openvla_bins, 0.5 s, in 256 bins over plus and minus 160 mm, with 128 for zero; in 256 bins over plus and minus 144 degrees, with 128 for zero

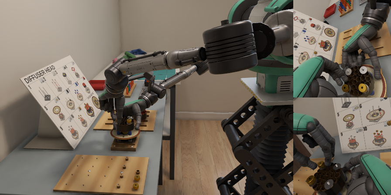R -76 109 935, -7 77 -63, -100 -2 9, 44, tips 18 7 125, 16 88 126, 6 44 72, -10 41 64, -21 39 58. L -102 74 881, 2 94 33, 38 30 -88, 20, tips 14 -29 124, 24 -65 125, 7 -64 125, -10 -40 66, -21 -39 60. Base. Camera 1296, -2 -94 -34

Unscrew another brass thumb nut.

128 128 128 128 128 128 117 128 128 128 128 128 128 128 128 128 128 128 128 128 128 128 129 128 128 129 173 144 37 129 125 127 128 131 128 128 132 128 128 128 128 128 128 128 128 128 128
